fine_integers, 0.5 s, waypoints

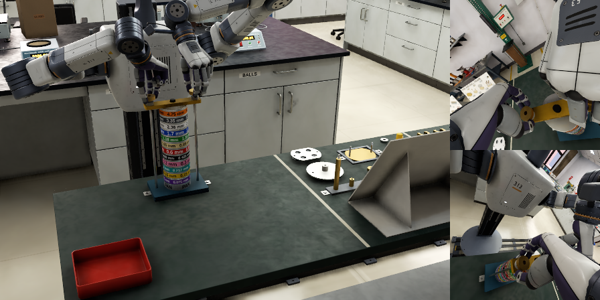R 412 -69 315, 0 1 -100, -80 60 1, 31, tips 15 24 125, 24 69 125, 6 70 125, -10 40 66, -22 40 59. L 408 63 315, 0 -1 -100, -96 -30 0, 29, tips 15 -25 125, 24 -68 126, 6 -69 126, -10 -40 66, -21 -39 59. Base. Camera 1772 -300 800, -85 29 -43, 32 95 -1
41188,-6917,31469,-14081,28055,190,3092,1540,2386,12451,2376,6934,12532,632,7023,12501,-1006,4042,6566,-2174,3953,5922,40849,6259,31530,25236,-18594,21,2878,1516,-2484,12486,2392,-6829,12560,636,-6896,12570,-972,-4040,6616,-2110,-3930,5937,0,0,0

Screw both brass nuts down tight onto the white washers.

41168,-6874,31555,-15919,27083,50,1110,1555,3370,12231,2303,6395,12420,633,6479,12386,-1008,4042,6417,-2115,3954,5829,40817,6336,31575,26502,-16897,52,1009,1559,-3606,12230,2338,-6124,12456,650,-6228,12397,-972,-4040,6416,-2098,-3931,5845,12,12,4
